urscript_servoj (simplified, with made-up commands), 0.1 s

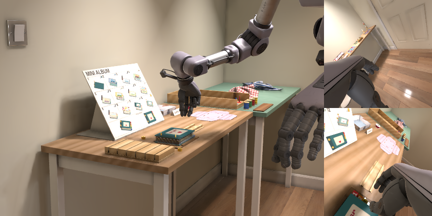R joints -20 37 99 23 -101 151, 234 -531 95, 15 10 -98, -81 -56 -18, 30, tips 15 25 124, 23 70 125, 5 69 125, -11 40 66, -27 38 59. L joints 22 23 85 23 -71 -2, 592 425 239, 0 0 -100, -100 0 0, 96, tips 15 12 123, 26 -105 124, 5 -106 125, -16 -106 122, -40 -102 103. Torso joints 770. Base. Camera 1124 891 439, -47 -86 -19, -88 48 1
right: servoj([-0.3415, 0.6452, 1.7241, 0.3933, -1.7627, 2.6329])
right: rq_move(176)
right: set_thumb([0.015, 0.025, 0.124])
right: set_index([0.023, 0.070, 0.125])
right: set_middle([0.005, 0.069, 0.125])
right: set_ring([-0.011, 0.040, 0.066])
right: set_little([-0.027, 0.038, 0.059])
left: servoj([0.3856, 0.3950, 1.4846, 0.4052, -1.2312, -0.0352])
left: rq_move(0)
left: set_thumb([0.015, 0.012, 0.123])
left: set_index([0.026, -0.105, 0.124])
left: set_middle([0.005, -0.106, 0.125])
left: set_ring([-0.016, -0.106, 0.122])
left: set_little([-0.040, -0.102, 0.103])
set_torso([0.770])
set_base([0.000, 0.000, 0.0000])

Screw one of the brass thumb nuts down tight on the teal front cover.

right: servoj([-0.3390, 0.6423, 1.7186, 0.3766, -1.7433, 2.5789])
right: rq_move(180)
right: set_thumb([0.015, 0.026, 0.125])
right: set_index([0.023, 0.069, 0.125])
right: set_middle([0.005, 0.067, 0.125])
right: set_little([-0.027, 0.037, 0.059])
set_base([0.000, 0.000, 0.0002])
